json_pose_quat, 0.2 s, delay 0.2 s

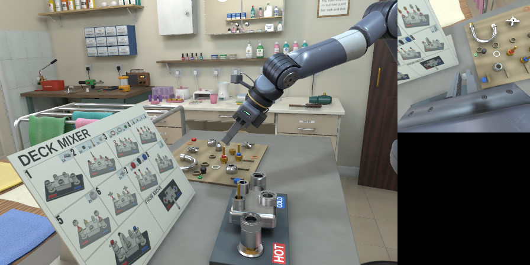R 668 370 169, 61 -1 -80, -2 -100 0, 14. Base. Camera 476 1126 416, 33 -90 -28, -94 -33 -4
{"arm": {"position": [0.668, 0.370, 0.169], "rotation": [0.002, 0.947, -0.011, 0.320], "gripper": 0.014}, "base": [0.000, 0.000, 0.000]}

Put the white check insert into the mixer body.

{"arm": {"position": [0.613, 0.463, 0.156], "rotation": [0.003, 0.948, -0.011, 0.319], "gripper": 0.010}}
